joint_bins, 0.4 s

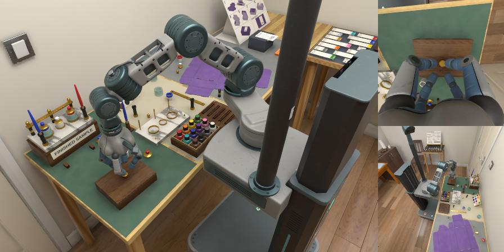R joints 27 -100 43 79 -1 58 27, 345 368 861, -1 -1 -100, 70 72 -1, 33, tips 0 -26 158, 26 0 157, 0 26 157, -26 0 158. Torso joints 570. Base. Camera -266 662 1595, 53 -53 -67, -73 -68 -3

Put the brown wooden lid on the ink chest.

124 131 135 127 129 122 128 52 128 128 128 128 128 128 128 128 128 128 128 128 128 128 128 128
